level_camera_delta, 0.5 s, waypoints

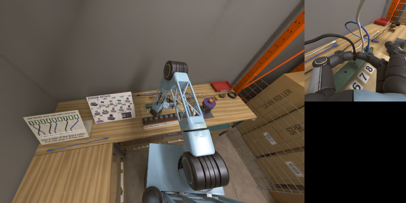R 200 901 706, 62 26 74, 76 2 -65, 6, tips 0 -17 158, 30 93 177, 0 12 161, -30 93 176. Base. Head 3 53. Camera 1004, 0 80 60, 100 0 0

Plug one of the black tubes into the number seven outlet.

R500512500498500504494t500507496i500501500m500487492r500501500 B500500500
